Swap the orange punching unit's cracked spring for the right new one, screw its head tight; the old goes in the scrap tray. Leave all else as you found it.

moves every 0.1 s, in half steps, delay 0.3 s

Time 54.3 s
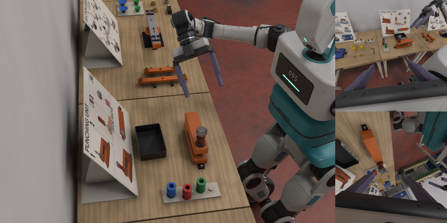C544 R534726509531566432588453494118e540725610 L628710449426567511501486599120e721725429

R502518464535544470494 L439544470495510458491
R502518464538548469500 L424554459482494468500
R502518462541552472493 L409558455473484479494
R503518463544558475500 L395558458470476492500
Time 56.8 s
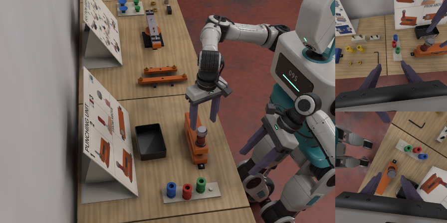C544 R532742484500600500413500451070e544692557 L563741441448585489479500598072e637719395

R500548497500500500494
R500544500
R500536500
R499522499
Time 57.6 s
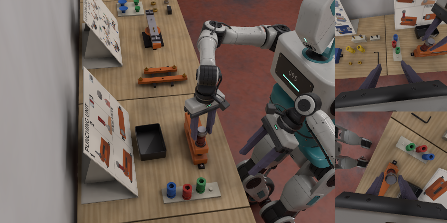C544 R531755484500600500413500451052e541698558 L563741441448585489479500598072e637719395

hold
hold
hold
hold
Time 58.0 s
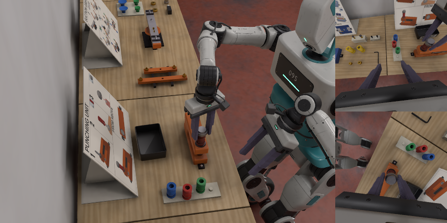C544 R531755484500600500413500451038e541698558 L563741441448585489479500598072e637719395

R500498500500452500500
R500498500500404500500
R500498500500386500500
R500498500500384500500
R500498500500384500500
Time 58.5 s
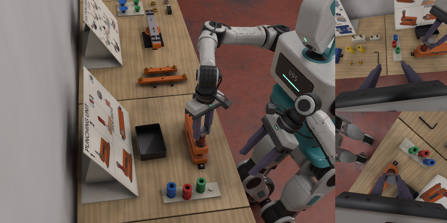C544 R531755484500600500428500431038e541698558 L563741441448585489479500598072e637719395

R500498500500386500500
R500498500500386500500
R500498500500384500500
R500498500500384500500
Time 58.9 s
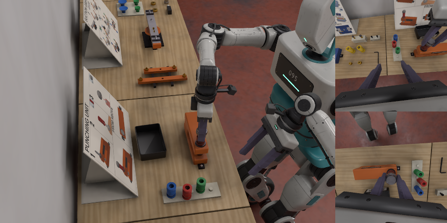C544 R531755484500600500495500400038e541700557 L563741441448585489479500598072e637719395

R500498500500384500500
R500498500500386500500
R500498500500386500500
R500498500500384500500
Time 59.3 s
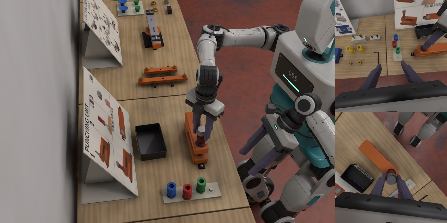C544 R531755484500600500580500440038e541702557 L563741441448585489479500598072e637719395

R500498500500384500500
R500498500500384500500
R500498500500384500500
R500498500500386500500
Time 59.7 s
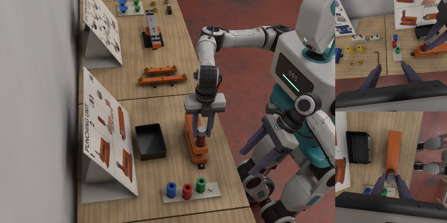C544 R531755484500600500598500522038e541703557 L563741441448585489479500598072e637719395

R500498500500386500500
R500498500500384500500
R500498500500384500500
R500498500500386500500
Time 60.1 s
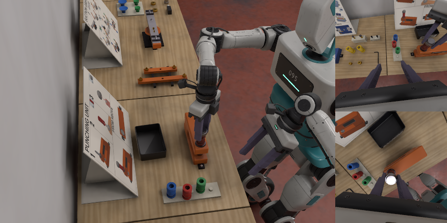C544 R531755484500600500547500588038e540704557 L563741441448585489479500598072e637719395

R500498500500386500500
R500498500500384500500e501488501
R500498500500392500510
R500500500500432500500
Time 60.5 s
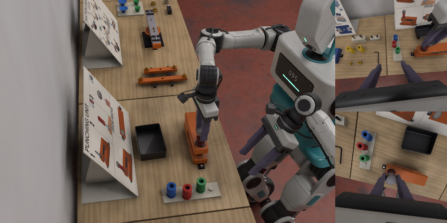C544 R531755484500600500463500593038e540705556 L563741441448585489479500598072e637719395

hold
hold
hold
hold
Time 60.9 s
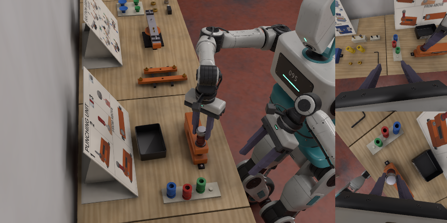C544 R531755484500600500416500554046e540704557 L563741441448585489479500598072e637719395

R500500500500548500500
R500500500500596500500
R500500500500614500500
R500500500500614500500
R500498500500614500500e503486503
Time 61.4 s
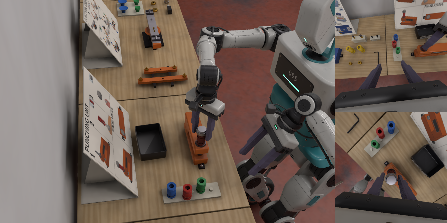C544 R531755484500600500431500573048e540703557 L563741441448585489479500598072e637719395

R500498500500616500500
R500500500500616500500
R500500500500614500500
R500500500500614500500
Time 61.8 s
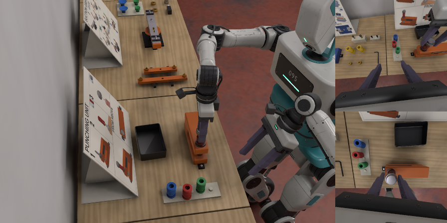C544 R531755484500600500510500599048e541702557 L563741441448585489479500598072e637720395

R500500500499616501500
R500500500499616501500
R500500500499614499500
R500500500499614499500
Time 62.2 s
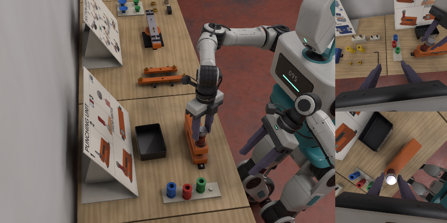C544 R531755484500600501582500557048e541700557 L563741441448585489479500598072e637720395

R500500500500616500500
R500500500500616500500
R500500500500614500500
R500500500500614500500
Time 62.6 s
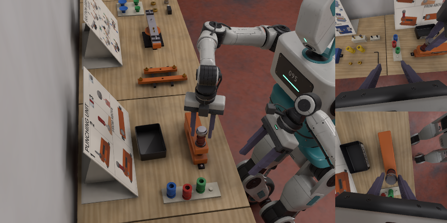C544 R531755484500600500596500474048e541698557 L563741441448585489479500598072e637720395

R500500500500616500500
R500500500500616500500
R500500500500614500500e506480500
R501500501500614500500
